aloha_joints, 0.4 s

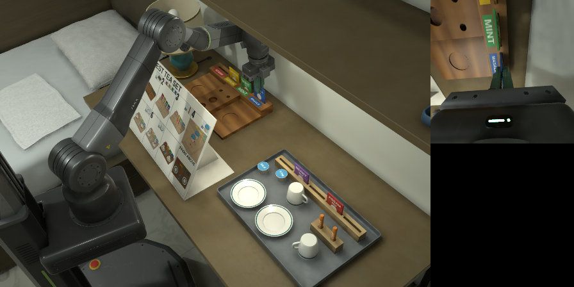R joints -24 65 44 0 71 102, 720 227 87, 0 0 -100, 98 21 0, 3. Torso joints 451. Base. Camera 187 -904 1126, 20 66 -72, 92 -38 -10
[-0.425, 1.137, 0.770, -0.003, 1.232, 1.789, 0.03, 0.451, 0.000, 0.000, 0.000]

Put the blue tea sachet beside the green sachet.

[-0.426, 1.149, 0.773, -0.003, 1.216, 1.789, 0.00, 0.451, 0.000, 0.000, 0.000]
